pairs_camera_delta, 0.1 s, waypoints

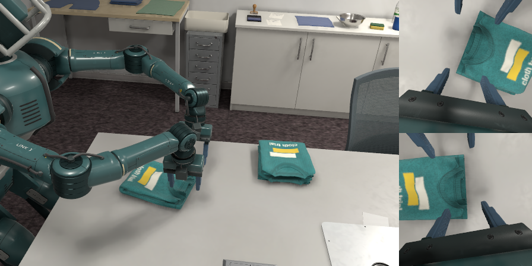R -44 154 1216, 1 69 72, 99 11 -11, 69. L -24 87 1329, -7 96 28, -99 -11 12, 70. Base. Camera 1559, 3 -86 -51

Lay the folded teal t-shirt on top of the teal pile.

R: position x=-22 y=+8 z=+4 rotation rx=+0.4 ry=+2.0 rz=+3.5 grip=-3 | L: position x=-8 y=+10 z=+2 rotation rx=+0.6 ry=+3.0 rz=+5.1 grip=-4 | base forward=+0 left=+0 turn_left=+0.0
